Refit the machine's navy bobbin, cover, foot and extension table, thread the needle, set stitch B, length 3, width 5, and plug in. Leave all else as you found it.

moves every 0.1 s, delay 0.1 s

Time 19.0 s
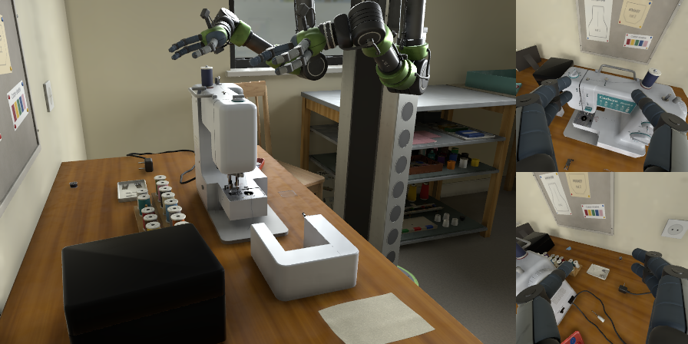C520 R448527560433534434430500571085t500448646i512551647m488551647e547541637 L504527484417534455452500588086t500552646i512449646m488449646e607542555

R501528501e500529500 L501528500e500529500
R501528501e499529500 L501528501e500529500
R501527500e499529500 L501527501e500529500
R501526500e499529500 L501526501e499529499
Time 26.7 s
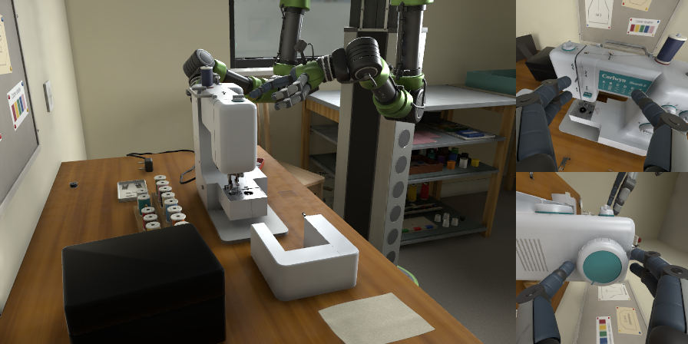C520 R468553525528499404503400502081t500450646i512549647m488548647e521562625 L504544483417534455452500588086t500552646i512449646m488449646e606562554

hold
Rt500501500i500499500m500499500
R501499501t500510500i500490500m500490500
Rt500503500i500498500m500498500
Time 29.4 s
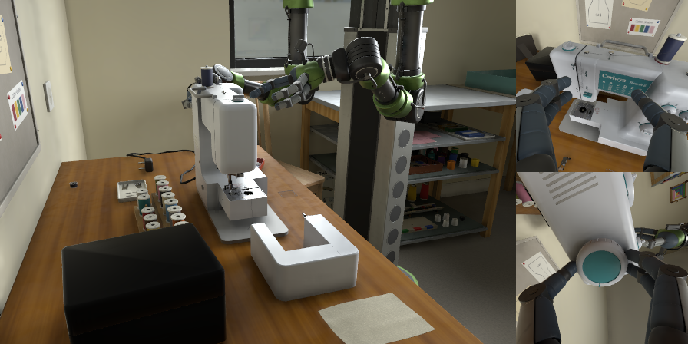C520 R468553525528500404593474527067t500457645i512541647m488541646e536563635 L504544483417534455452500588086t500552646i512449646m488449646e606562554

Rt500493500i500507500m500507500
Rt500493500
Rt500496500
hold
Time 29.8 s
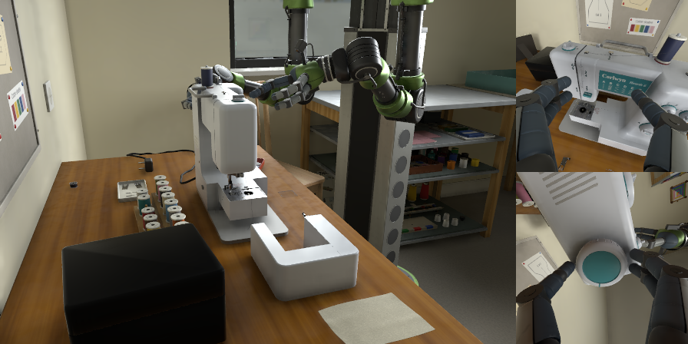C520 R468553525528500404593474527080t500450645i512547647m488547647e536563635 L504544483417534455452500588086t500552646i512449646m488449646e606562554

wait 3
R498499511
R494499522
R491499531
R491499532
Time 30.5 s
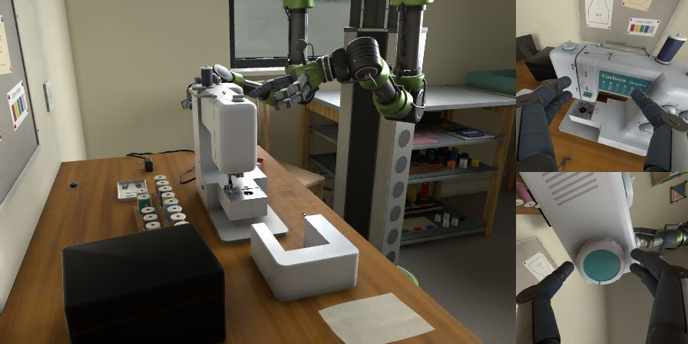C520 R467553527528500404593474527081t500450645i512548647m488548646e537563635 L504544483417534455452500588086t500552646i512449646m488449646e606562554

R494499524
R497499514
hold
hold
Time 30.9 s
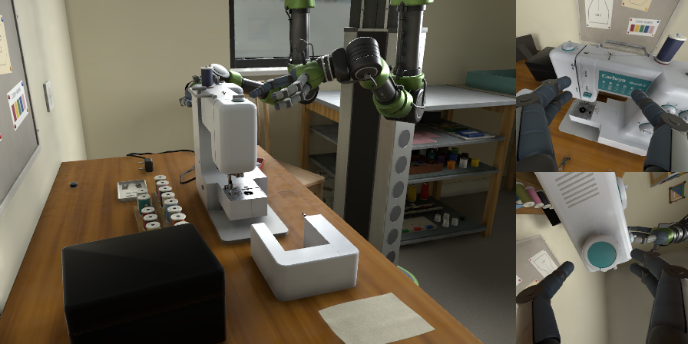C520 R465553535528500404593474527081t500450645i512548647m488548646e539563636 L504544483417534455452500588086t500552646i512449646m488449646e606562554

hold
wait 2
R501500499501500496500t500502500i500499500m500499500
R502500497503500492500t500501500
R503500493505500484500
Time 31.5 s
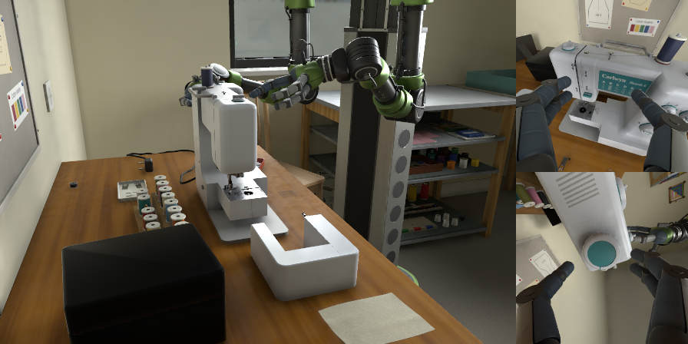C520 R465553535528500404592473527081t500450645i512548647m488548646e539563636 L504544483417534455452500588086t500552646i512449646m488449646e606562554

R504499489507500477500
R505499485509500470500
R506499482511500464500
R506499482512500462500
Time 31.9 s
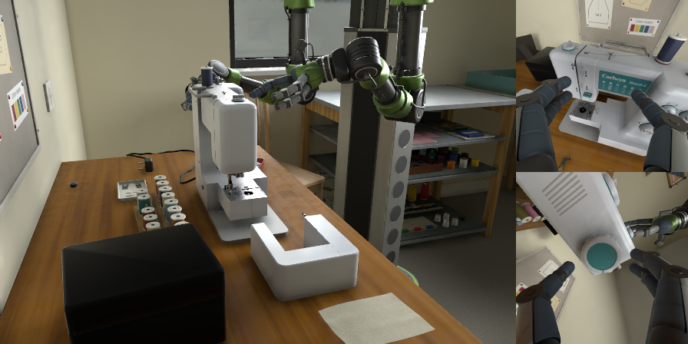C520 R466553532529500404584453525080t500451645i512548647m488548646e536563634 L504544483417534455452500588086t500552646i512449646m488449646e606562554

R506499483512500463500
R505500486511500469500
R504499489508500476500
R503499493505500485500
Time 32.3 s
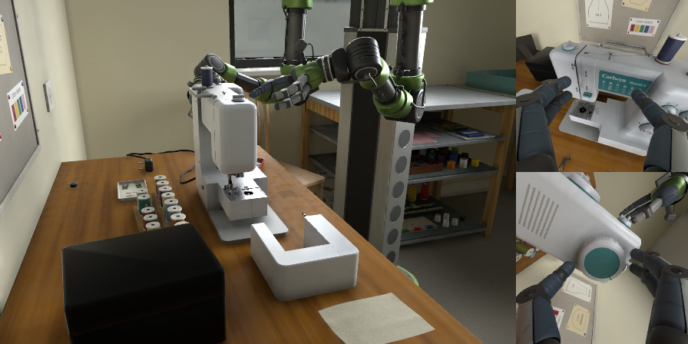C520 R467553527529499404562424519080t500451645i512548647m488548646e530563630 L504544483417534455452500588086t500552646i512449646m488449646e606562554

hold
hold
hold
hold
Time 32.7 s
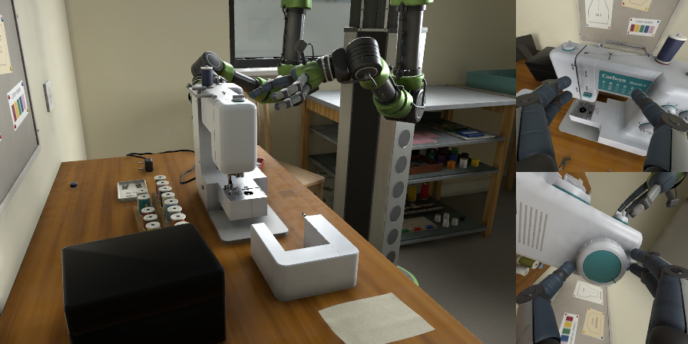C520 R468553525529500404548414514080t500451645i512548647m488548646e528563629 L504544483417534455452500588086t500552646i512449646m488449646e606562554

hold
Rt500506500i500495500m500495500
R501500500500499500500
Rt500505500i500495500m500495500
R501500501500499501500t500505500i500495500m500495500
R501499501497500508500t500505500i500495500m500495500
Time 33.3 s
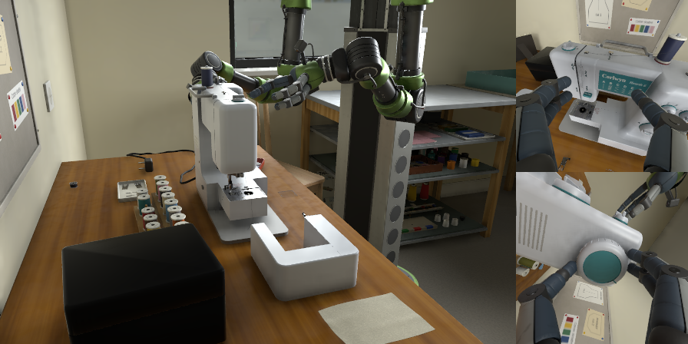C520 R468553525529500404548413515070t500456645i512543647m488543646e527563629 L504544483417534455452500588086t500552646i512449646m488449646e606562554

R501499501495500517500t500502500i500499500m500499500
R501499501493500523500t500508500i500495500m500495500
R501499501492500527500t500514498i500491499m500490499
R501499501491500528500t500518497i500488498m500488498
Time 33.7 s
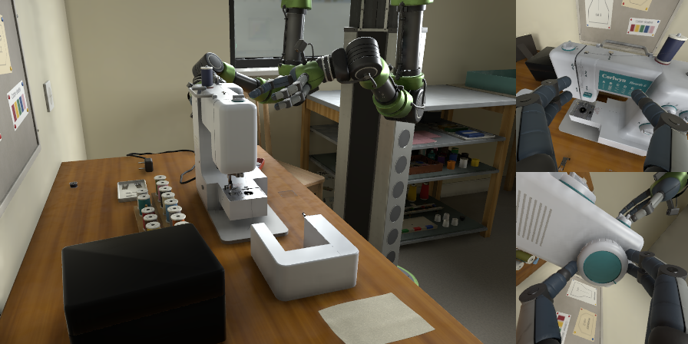C520 R468553525530500404559421518066t500458645i512540647m488541647e529563630 L504544483417534455452500588086t500552646i512449646m488449646e606562554

R501499501491500527500
R501499501493501520500t500519497i500487498m500486498
Rt500514498i500490499m500489499
Rt500505500i500497500m500496500
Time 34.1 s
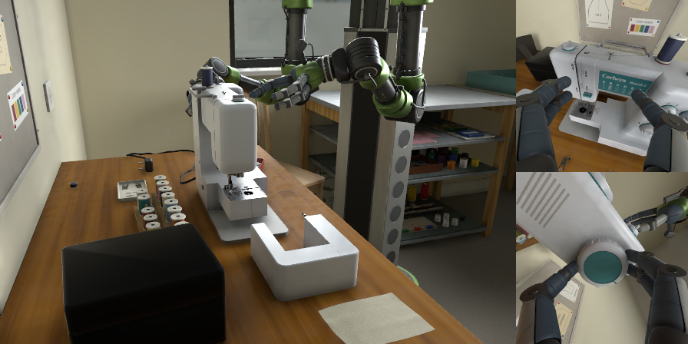C520 R468553525530501404578442524063t500459645i512539646m488540646e533563632 L504544483417534455452500588086t500552646i512449646m488449646e606562554

R501499501499500502500t500499500i500501500m500501500
Rt500498500i500502500m500502500
Rt500497500i500504500m500504500
Rt500497500i500505500m500505500
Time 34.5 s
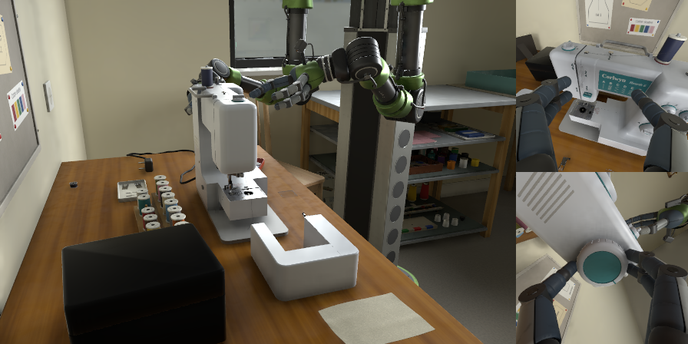C520 R468553525529500404581446524068t500456645i512541646m488542646e533563633 L504544483417534455452500588086t500552646i512449646m488449646e606562554

Rt500493500i500508500m500507500
Ri500506500
Rt500496500
Rt500499500
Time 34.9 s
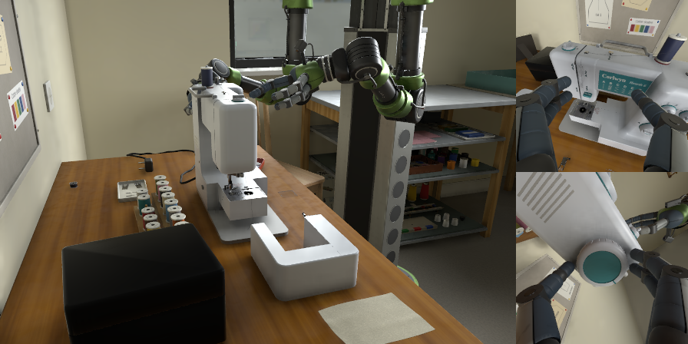C520 R468553525529500404581446524081t500450645i512548646m488548646e533563633 L504544483417534455452500588086t500552646i512449646m488449646e606562554

R501499501
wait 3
R499499506501500496500
R497499512503500491500
R494499520505500485500
R493499526506500481500
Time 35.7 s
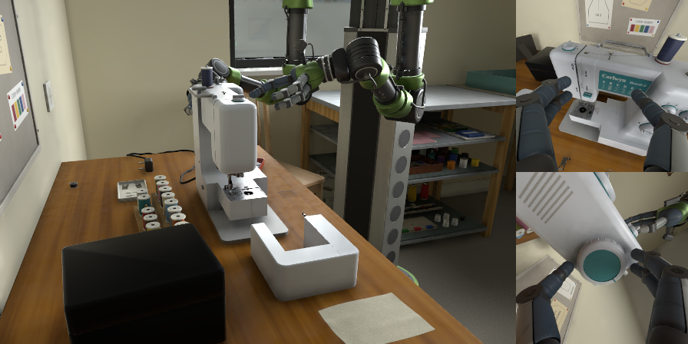C520 R467553526529500404579443524082t500450645i512549646m488549646e533563633 L504544483417534455452500588086t500552646i512449646m488449646e606562554

R493499526506500481500
R494499523505500483500
R496499516503500488500
hold
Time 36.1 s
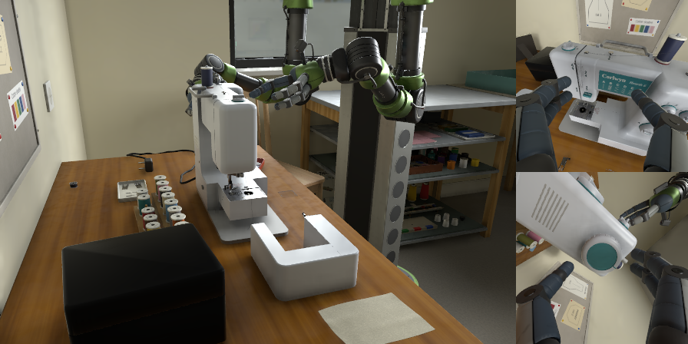C520 R465553533529500404568429520082t500450645i512549646m488549646e533563632 L504544483417534455452500588086t500552646i512449646m488449646e606562554

hold
hold
hold
hold
hold
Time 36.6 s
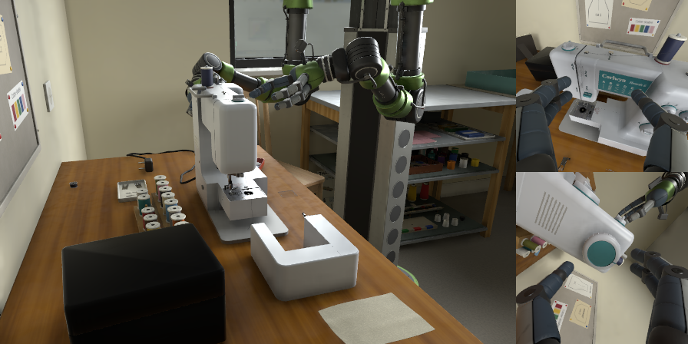C520 R465553536529499404561423519082t500450645i512549646m488549646e533563632 L504544483417534455452500588086t500552646i512449646m488449646e606562554

R500502500 L501502501
R501509500e499509499 L501508501e500509500
R501518500e499518500 L501517501e500518500
R501525501e499526500 L501525500e500526500
R501526501e499528499 L501526500e499529499
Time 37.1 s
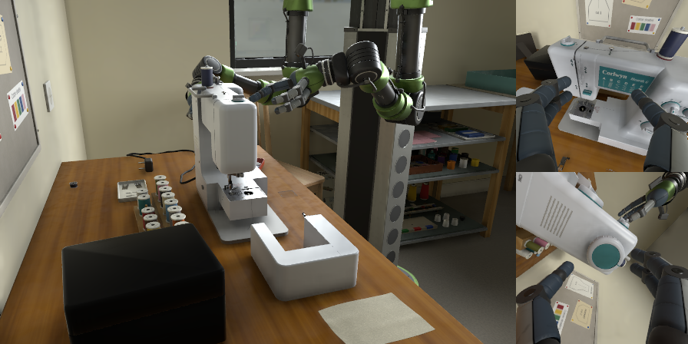C520 R465556536529499404562424519082t500450645i512549646m488549646e533565632 L504547484417534455452500588086t500552646i512449646m488449646e606564555

R500521501e499524499 L501521500e499524499
hold
L501505501
hold
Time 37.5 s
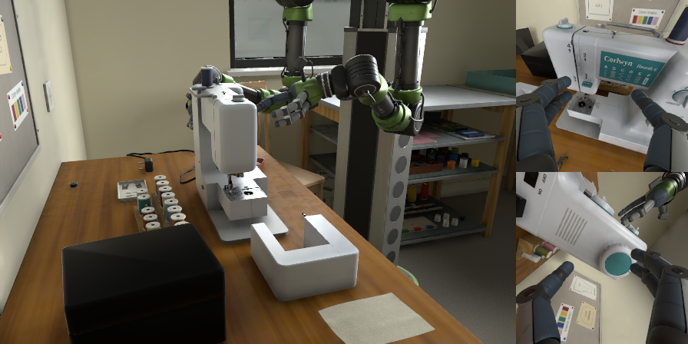C520 R464563536529499404562423519082t500450645i512549646m488549646e532573632 L504554483417534455452500588086t500552646i512449646m488449646e606571554

hold
hold
R491501497500504495500t500502500i500498500m500498500
R480501493499508489500t500510500i500490500m500489500
R462501488497515480500t500512500i500488500m500487500
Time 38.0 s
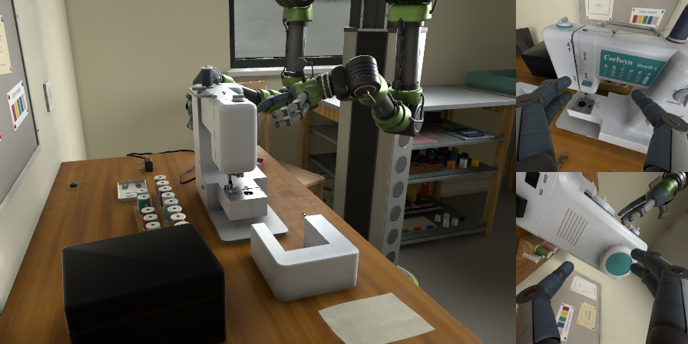C520 R464563536529499404561423519082t500450645i512549646m488549646e532573632 L504554484417534455452500588086t500552646i512449646m488449646e606572555

R448502485495520472500t500512500i500488500m500488500
R435504483494525466500t500512500i500488500m500488500
R427506482493528462500t500512500i500488500m500488500
R423509483493530460500t500503500i500498500m500498500
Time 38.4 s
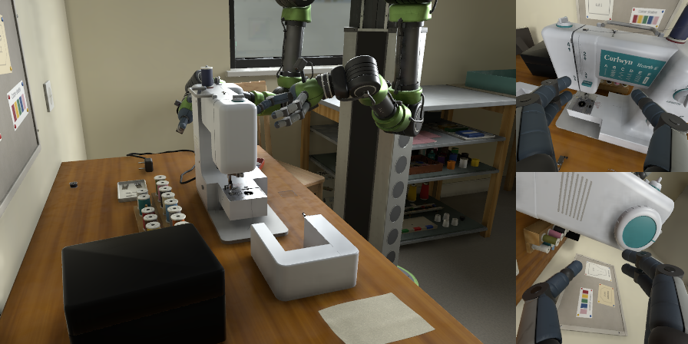C520 R449563531509490401542410513053t500464645i512535647m488534646e526573628 L504554483417534455452500588086t500552646i512449646m488449646e606572554

R422512484492531459500t500508498i500494499m500494499
R424515486491531458500t500501500i500499500m500499500
R425517487491532458500t500507499i500494499m500494499
R429520489490532458500t500501501i500498501m500498501
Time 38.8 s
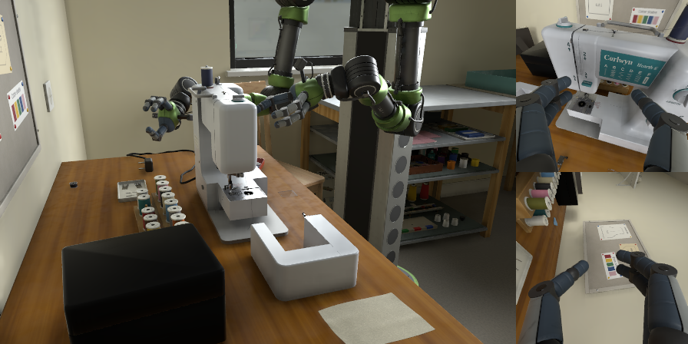C520 R424567526472485405505401514038t500473645i512528646m488527646e515571623 L504554484417534455452500588086t500552646i512449646m488449646e606572555

R432522490490532458500t500504500i500497500m500497500
R437525492489532458500t500509498i500492499m500492499
R442527493489532458500t500499500i500499500m500501500
R449529494489532459500t500496501i500502501m500502501
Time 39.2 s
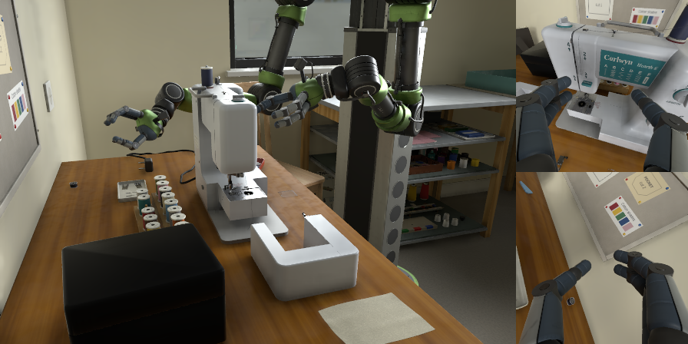C520 R401574523438496422468410530029t500478645i512523646m488523646e505568616 L504554484417534455452500588086t500552646i512449646m488449646e606572555

R455530495489532459500i500504501m500504501
R462531496489532459500
R468531497489533460500
R476530497489532461500
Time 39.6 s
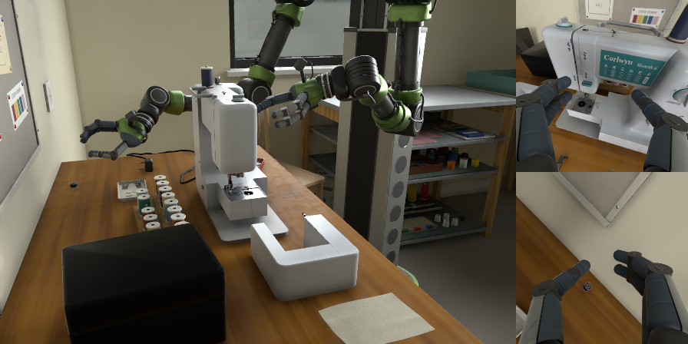C520 R385584522418520446448434555034t500474645i512525647m488525647e495562608 L504554484417534455452500588086t500552646i512449646m488449646e606572555

R483528498489530464500
R489523499491526470500
R494518500493520476500
R498510500496513485500
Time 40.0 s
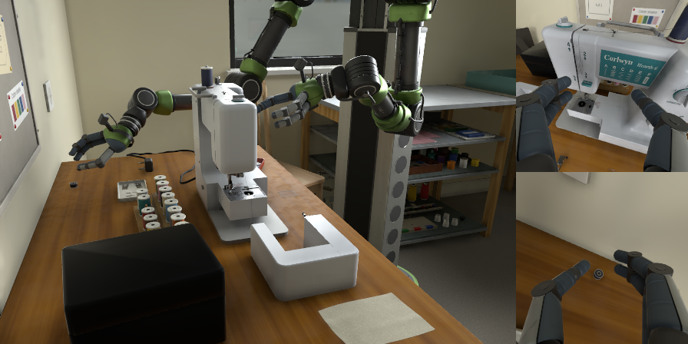C520 R378594522418548469449463578034t500474646i512525647m488525647e487556601 L504554483417534455452500588086t500552646i512449646m488449646e606572555

hold
hold
hold
hold
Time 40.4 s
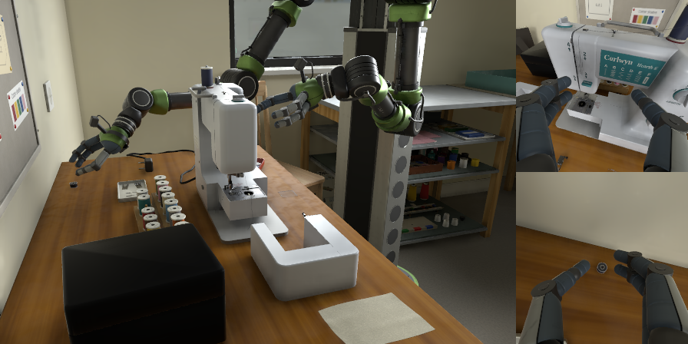C520 R378597522421557476454472584034t500474646i512525647m488525647e485554599 L504554484417534455452500588086t500552646i512449646m488449646e606572555

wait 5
R500499501
hold
hold
hold
R498504500t500501500i500499500m500499500
R495509501
R491516501499500499500
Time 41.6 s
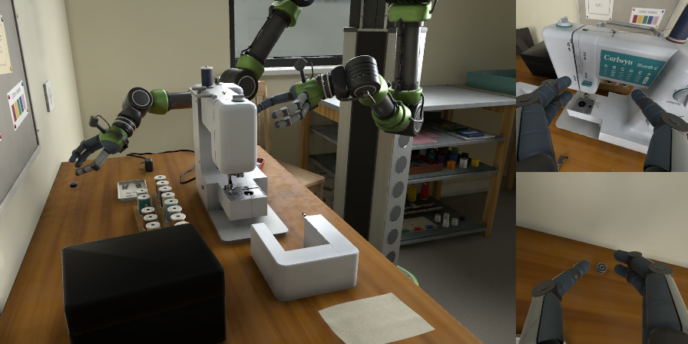C520 R377597522421557476454472585034t500474646i512525647m488525647e484553599 L504554484417534455452500588086t500552646i512449646m488449646e606572555

R488521501
R489521501t500504499i500497499m500497499
R491518500t500501500i500499500m500499500
R494515501t500503499i500497499m500497499
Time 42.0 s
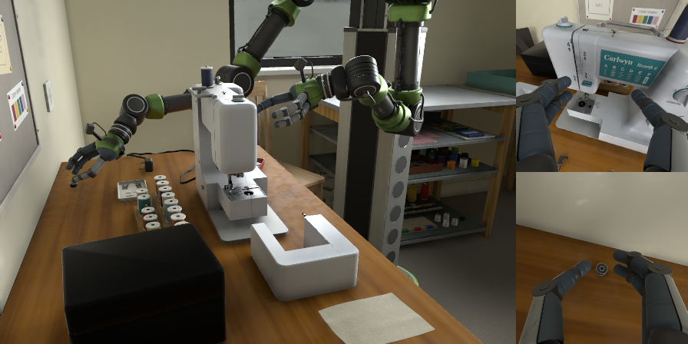C520 R374603522422558476454473585031t500475645i512524647m488524647e480550597 L504554484417534455452500588086t500552646i512449646m488449646e606572555

R496512501500501500500t500500501i500499500m500499500
hold
Rm500501500
hold
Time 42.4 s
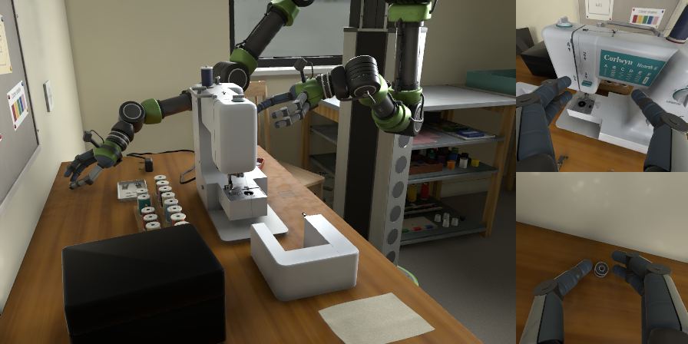C520 R372607522422558476455473585028t500477646i512522646m488522646e478547596 L504554484417534455452500588086t500552646i512449646m488449646e606572555

Rt500505499i500496500m500497500
Rt500506499m500495500
Ri500496500
Rt500504500i500496500m500496500
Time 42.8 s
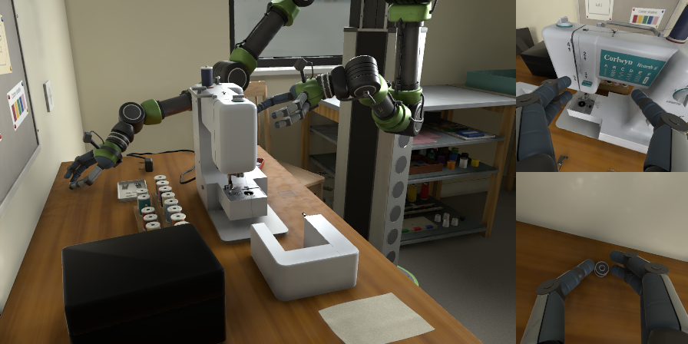C520 R372608522422558477455473585021t500481645i512519646m488519646e477547596 L504554483417534455452500588086t500552646i512449646m488449646e606572555

Rt500504500i500496500m500496500
Ri500496500m500496500
R501499500t500501500i500499500m500499500
Rt500504498i500498499m500497498
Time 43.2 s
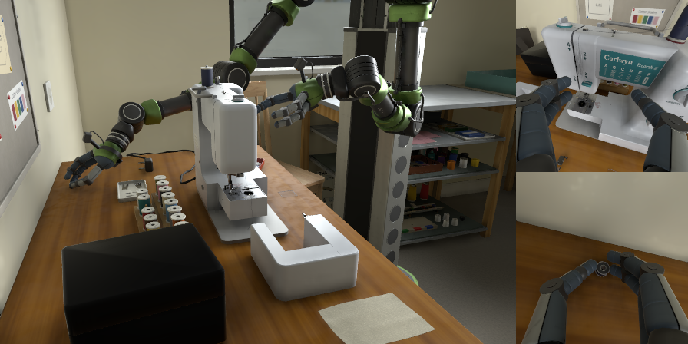C520 R372608522422558477455473585014t500484645i512515646m488517647e477547596 L504554484417534455452500588086t500552646i512449646m488449646e606572555

Rt500505498i500498499m500496498
Rt500506498i500496499m500494498
Ri500497499
Rt500504499
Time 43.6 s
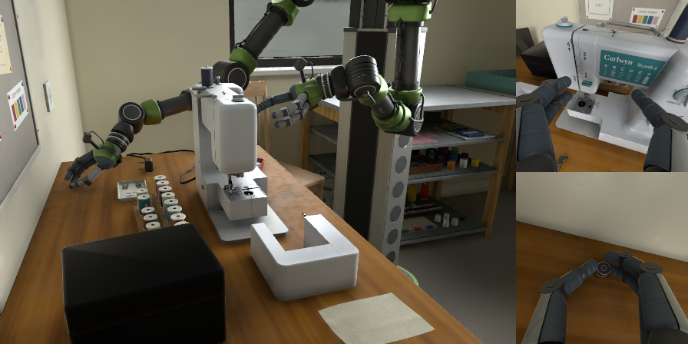C520 R372608522422558477455473585012t500486645i512512645m488517646e477547596 L504554484417534455452500588086t500552646i512449646m488449646e606572555

Rm500493498
hold
R501499501
hold
hold
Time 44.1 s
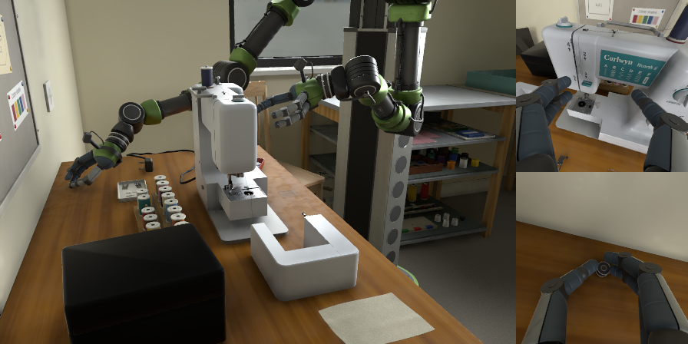C520 R372608522422558477455473585011t500486645i512511645m488517646e477547596 L504554484417534455452500588086t500552646i512449646m488449646e606572555

R501494501
R501490501
R501484501
R501480500
R501476500
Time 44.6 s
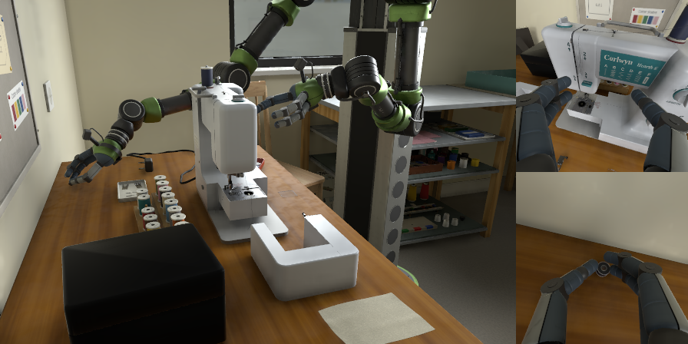C520 R372605522422558477455473585011t500486645i512511645m488517646e478548596 L504554484417534455452500588086t500552646i512449646m488449646e606572555

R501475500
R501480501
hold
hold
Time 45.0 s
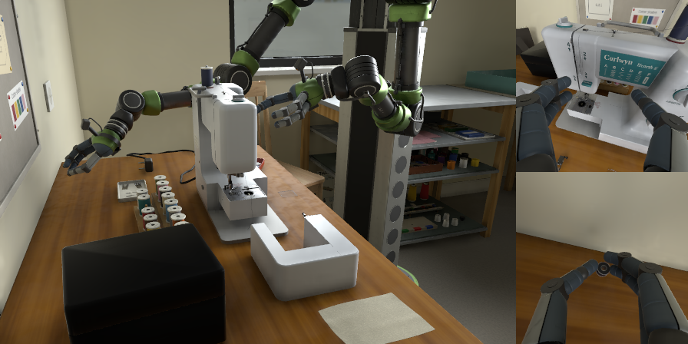C520 R372598522422558477455473585011t500486645i512511645m488517646e479549597 L504554484417534455452500588086t500552646i512449646m488449646e606572555

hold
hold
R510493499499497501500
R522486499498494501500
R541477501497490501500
